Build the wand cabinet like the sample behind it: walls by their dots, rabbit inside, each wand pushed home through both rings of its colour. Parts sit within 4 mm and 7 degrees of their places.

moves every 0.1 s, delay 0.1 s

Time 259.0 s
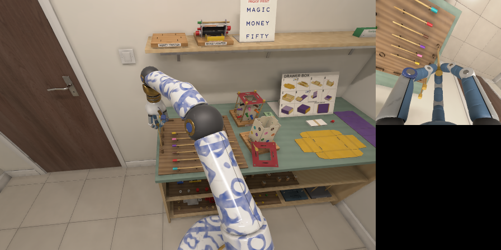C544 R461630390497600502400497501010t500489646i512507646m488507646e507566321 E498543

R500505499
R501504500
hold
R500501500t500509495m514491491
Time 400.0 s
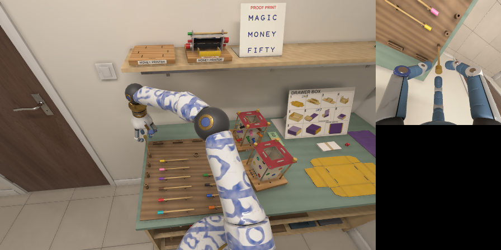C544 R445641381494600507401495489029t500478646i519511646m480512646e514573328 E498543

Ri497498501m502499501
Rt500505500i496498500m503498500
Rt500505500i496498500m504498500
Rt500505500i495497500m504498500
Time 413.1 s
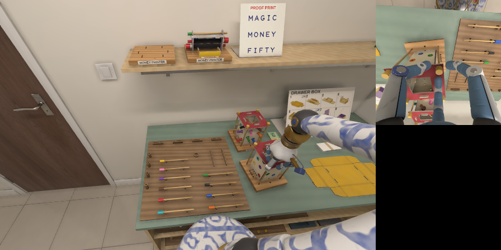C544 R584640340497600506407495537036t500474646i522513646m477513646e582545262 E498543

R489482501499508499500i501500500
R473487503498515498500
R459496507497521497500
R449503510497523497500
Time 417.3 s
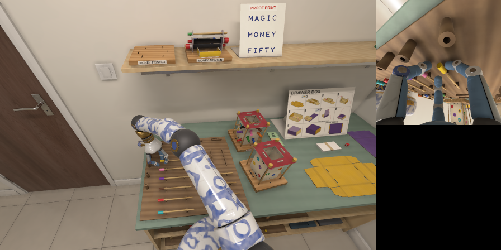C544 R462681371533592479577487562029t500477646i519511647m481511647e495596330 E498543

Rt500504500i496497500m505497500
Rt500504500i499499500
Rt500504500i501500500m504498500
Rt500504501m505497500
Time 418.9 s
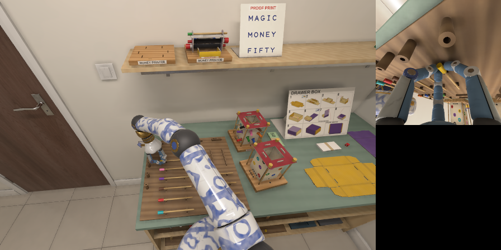C544 R462681371533592479577487562010t500490646i518511646m493504647e495596330 E498543

Rt500506497i490494496m509495494
Rt500508496i488493494m512494492
Rm511495493
R500495500m511495493
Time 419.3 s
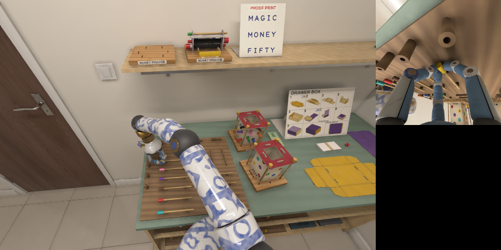C544 R462681371533592479577487562007t500491646i517510646m495502646e495596330 E498543

R500487500
R500482500
R500482500i489494495
R500486500
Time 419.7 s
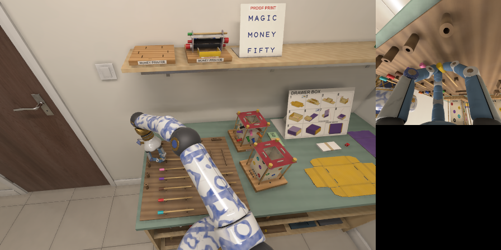C544 R462675371532592479577487562006t500491646i517509646m495502646e496593329 E498543

hold
hold
R500500500
hold
B500496500
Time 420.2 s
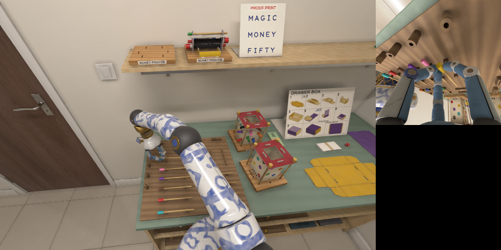C544 R462673371533592479577487562006t500491646i517509646m495502646e496592329 E498543

B501486500
B502472500
B502458500
B503449500
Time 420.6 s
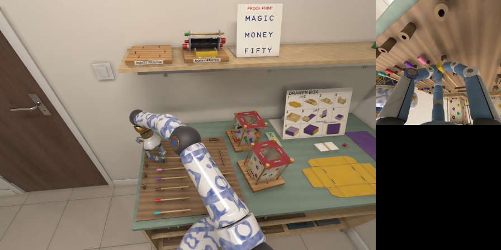C544 R462673371533592479577487562006t500491646i517509646m495502646e499592329 E498543

B503444501
B503443501
B503446500
B503453500
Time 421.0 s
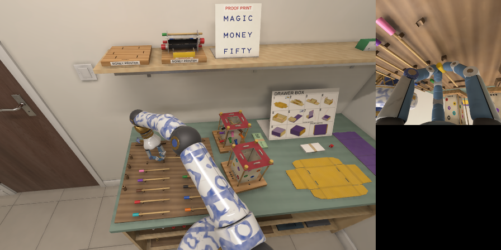C544 R462673371533592479577487562006t500491646i517509646m495502646e499592329 E498543

B502465500
B501479500
hold
hold
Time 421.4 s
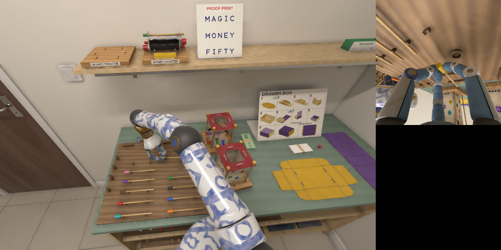C544 R462673371532592479577487562006t500491646i517509646m495502646e496592329 E498543

hold
hold
hold
hold
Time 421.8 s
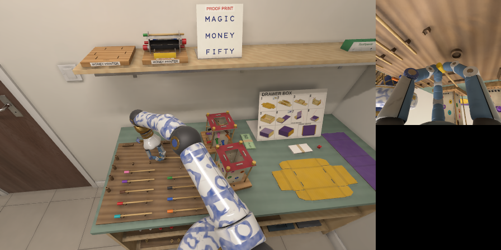C544 R462673371533592479577487562006t500491646i517509646m495502646e496592329 E498543

R510491498499497501500
R522481496498494503500
R533470494498490505500t500508496i489494495m511494493
R541464493497486507500
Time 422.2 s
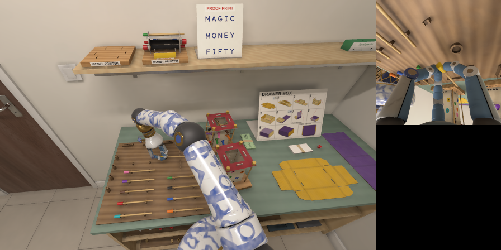C544 R468668370531593479573490567006t500491646i517509646m495502646e505580328 E498543

R545461491496483508500t500509495i487493494m513494492
R547461490495482508500t500510495i485492493m514493491
R547462489496481508500t500511494i485491492m515492490e547461480
R546464489496480509500
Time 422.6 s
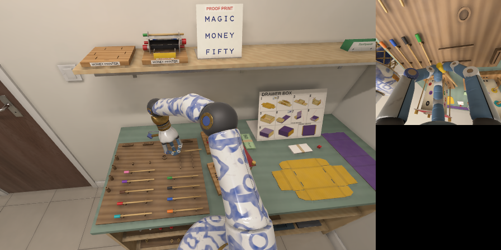C544 R487652367525595482554501584006t500492645i516510646m495502645e525560321 E498543

R547466488496479509500
R547468487496478509500
R549470487497477509500
R549473488497477509500
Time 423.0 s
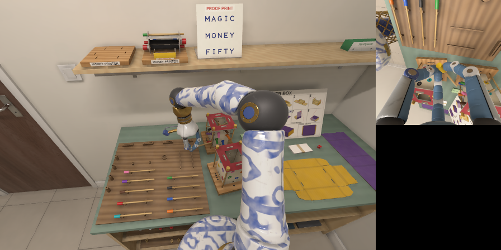C544 R507638361517597485524510596006t500492645i516509646m495502645e541546306 E498543

R550476489498476509500
R551478490498475509500e525485465
R552482492499474508500e523489469
R552486495500474508500
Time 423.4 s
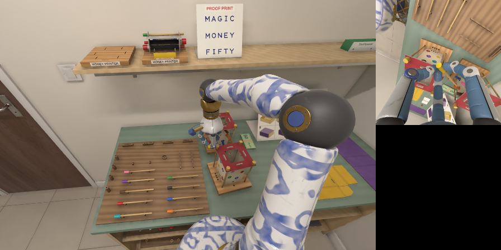C543 R528628357508599488486513598006t500492645i516509646m495502645e552539291 E498543

R552489498500473509500
R553493500501473509500
R554498503502472509500
R554502505503471508500e534511495
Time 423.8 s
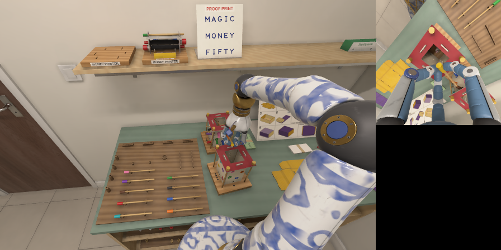C544 R551624357499600492448506585006t500492645i516509646m495502645e562539284 E498543

R551507507504471508500e539516499
R550512509505470508500e540521501
R547517510506470507500e541525502
R545522510507470507500
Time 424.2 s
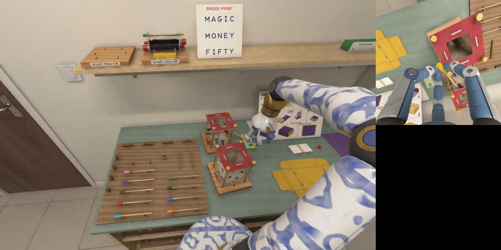C543 R573628360489599496417493555006t500492645i516509646m495502645e579548284 E498543

R541528510508470507500
R538533510508470507500
R534537509509470507500
R532539507510471506500
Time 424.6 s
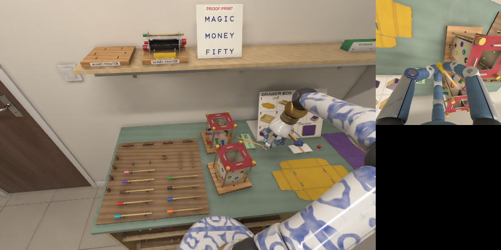C544 R590640364479598499403479512006t500492645i516509646m495502645e596564286 E498543

R530542505511472505500
R528543503512472505500
R525543501512472505500
R519538499512473505500e520542496
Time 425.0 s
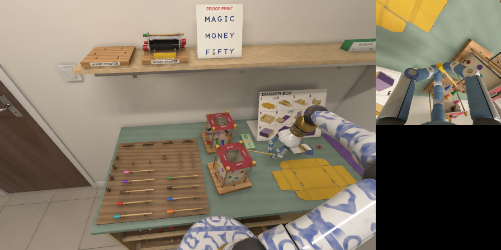C544 R603658366469595504410472468006t500492645i516509646m495502645e607582286 E498543

R507526499510479503500e514531494
R497513499508486502500e507515494
R495505500504492501500t500509496i487493494m512494492
R498501500t500507497i490494495m510495494
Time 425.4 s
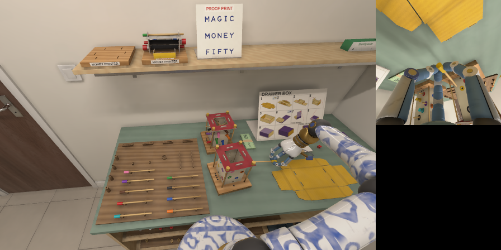C543 R605668366463593507424474441006t500492645i516509646m495502645e611591285 E498543

hold
Rt500507496
R499500500
R493499499
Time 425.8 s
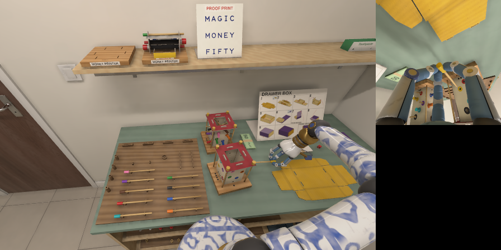C544 R605668366463593507425474440006t500492646i517510646m495502646e611591285 E498543

R487499498500499500500
R484499499501498499500
R484499499501497499500
R487499499500498500500
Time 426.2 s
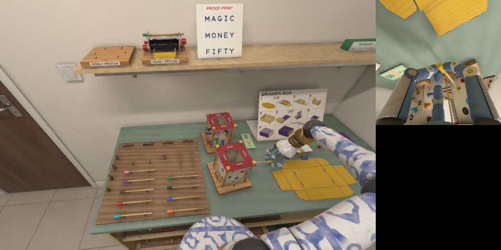C544 R599668366464593506426475438006t500492646i517510646m495502646e611588284 E498543

R491499499
R493500500
R494500499
R494500499
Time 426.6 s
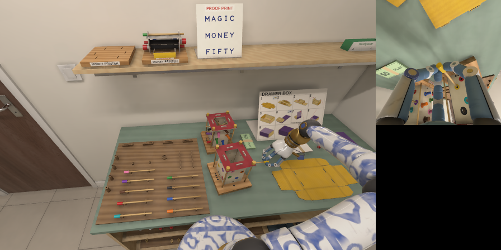C544 R595668365463593506426475437006t500492646i517510646m495502646e610587284 E498543

R494499499
R493499499
R493500499
Rt500509495i488494494m512494492
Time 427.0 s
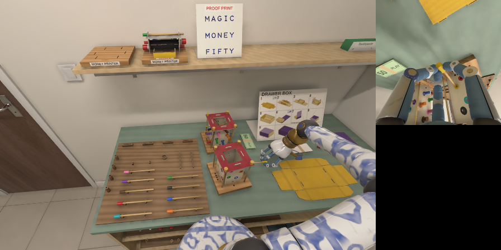C544 R593668365463593506426475437006t500491646i517509646m495502646e610586283 E498543

R498500500t500510494i486493493m513494491
Rt500511494i484492492m515493490
hold
R499500500i485492492
R496500500
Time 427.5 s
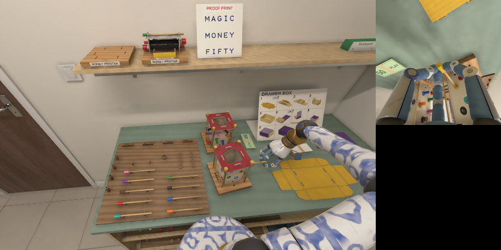C544 R592668365463593506426475437005t500492645i516509646m495502645e610586283 E498543

R493499499
R491499499
R490499499
R490500500
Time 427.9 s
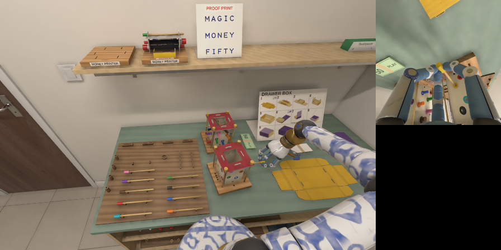C543 R590667365463593506426475437005t500492645i517509646m495501645e610585283 E498543

R490500500500499500500
R491500499
R491500499
R490500499
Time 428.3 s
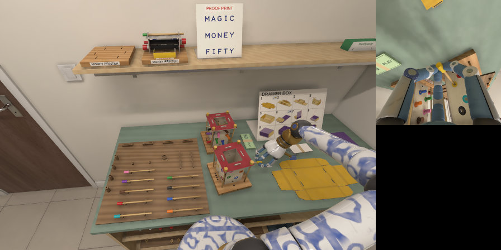C544 R586668364463593506427475437005t500492645i517509646m495501645e609584284 E498543

R490499500
R490499499
R490500499
R491500499
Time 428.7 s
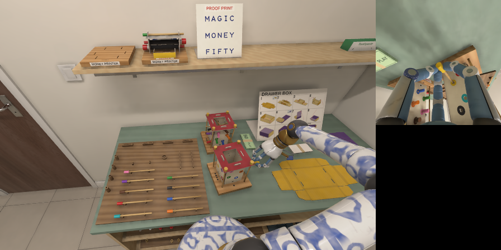C544 R582667364463593506427475437005t500492645i517509646m495501645e608583284 E498543

R491500499e500500500
R490500499
R490500499
R490499499
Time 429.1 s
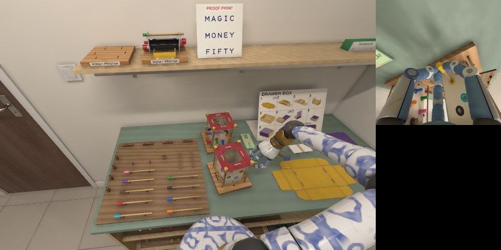C544 R578668364463593506427475437005t500492645i517509646m495501645e608582284 E498543

R491499500
R491499500
R490500499
R490500499
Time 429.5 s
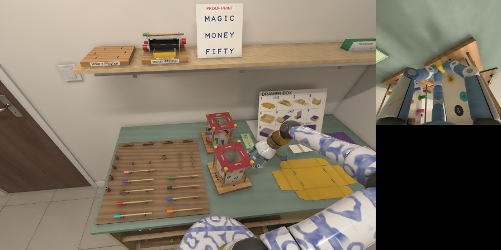C544 R575667363463593506427475437005t500492645i517509646m495501645e607581284 E498543

R491500499
R492500500
R492500500
R493499499
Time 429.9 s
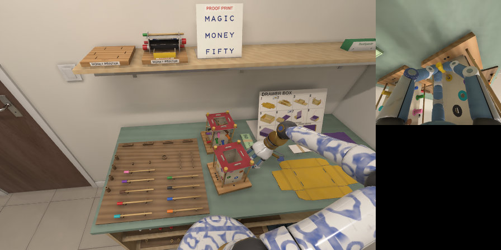C544 R571668363463593506427475437005t500492645i517509646m495501645e607580285 E498543

R494499499
R496500500
hold
hold
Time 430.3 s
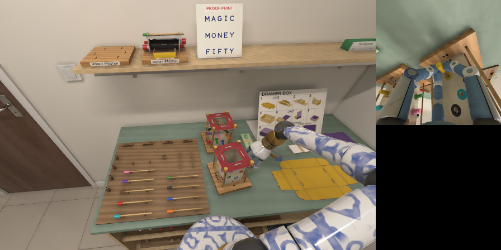C544 R570668363463593506427475437005t500492645i517509646m495501645e607580285 E498543

hold
R501499500t500506497i492496496m508496495
R503499501t500499500i499500500m501500500
Ri501500500m499500500
R501500500t500498500i501500500m499501500
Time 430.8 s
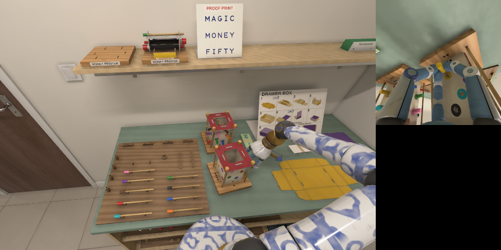C544 R570667363463593506427475437009t500490646i518510646m494502646e607580285 E498543

Rt500499499i501501499m498501499
Rt500498500i502501500m498501500
Rt500492500i507504500m489507500
Rt500491501i506504501m489507501
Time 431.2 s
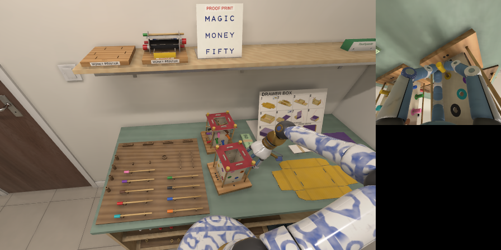C544 R570667363463593506427475437016t500486646i521511646m491504646e607580285 E498543

Ri503502501m491506501
R502500500i499500500
R510501501499500506500i497499500
R520503502498500513500t500499500i496498500
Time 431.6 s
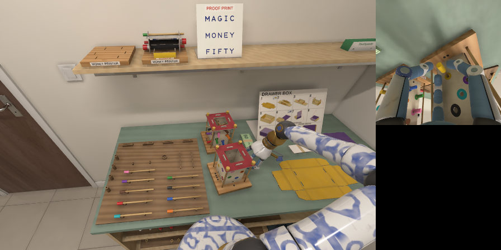C543 R572667363460592505428472437029t500480646i523513647m482510646e608582285 E498543

R524505501498500517500i496498500m500501500
R522506499498501517500i496498500
R515508493499501516500
R508510489499500513500
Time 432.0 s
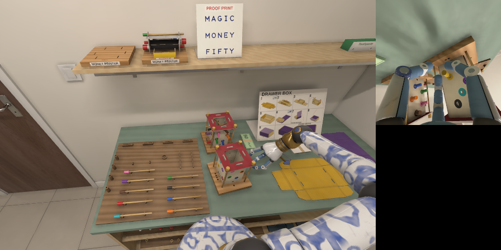C544 R580670362439579503437453438026t500479646i519511647m482510646e614597282 E498543

R500507490499500508500
R494503495e503508494
R491501498500500501500
R492500499
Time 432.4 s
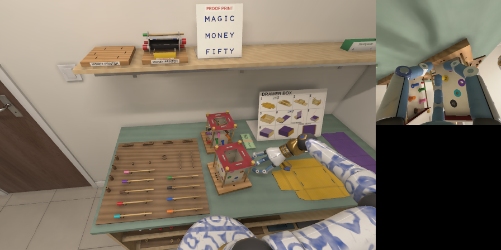C543 R579672360433574503440448439025t500479646i518510647m483509646e615602280 E498543

R492500499m498502501
R491500499m497503502
R491500499m496504502
R492500499
